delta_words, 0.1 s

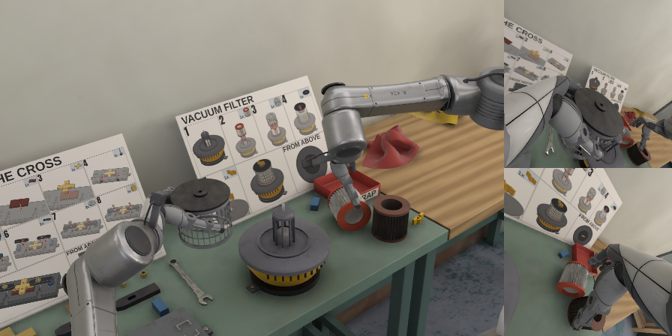R 185 682 1105, 25 97 7, -6 -6 100, 104, tips 9 -12 132, 25 114 134, 6 115 134, -12 115 130. L -123 568 865, 75 38 54, 59 0 -81, 97, tips 9 10 133, 25 -102 136, 7 -103 135, -11 -101 131. Base. Camera 1677, -2 49 87, 100 5 0

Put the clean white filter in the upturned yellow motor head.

R right 1 away 7 cw 8 tipleft 2t500500500i500501500m500500500r500500500 L up 1 tipaway 0 close 15t496481503i500509501m500511500r500505501 B500500500
